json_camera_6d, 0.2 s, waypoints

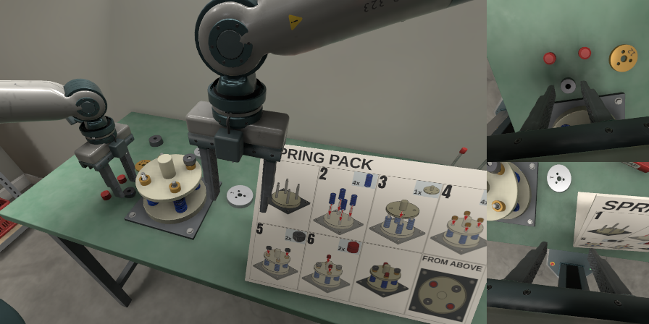R -8 62 409, 0 75 67, 96 19 -22, 80. L -328 66 651, 0 75 66, 30 -63 72, 50. Base. Head 17 41. Camera 524, 0 -75 -66
{"right": {"position": [-0.008, 0.062, 0.409], "rotation": [0.290, -0.636, 0.715, 0.957, 0.194, -0.217], "gripper": 0.080}, "left": {"position": [-0.328, 0.066, 0.651], "rotation": [-0.955, -0.199, 0.220, 0.297, -0.630, 0.718], "gripper": 0.050}, "base": [0.000, 0.000, 0.000], "head": [0.298, 0.721]}

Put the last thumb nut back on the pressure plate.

{"right": {"position": [-0.008, 0.062, 0.409], "rotation": [0.291, -0.636, 0.715, 0.957, 0.194, -0.216], "gripper": 0.080}, "left": {"position": [-0.328, 0.066, 0.652], "rotation": [-0.975, -0.148, 0.164, 0.221, -0.643, 0.733], "gripper": 0.050}, "base": [0.000, 0.000, 0.000], "head": [0.297, 0.720]}
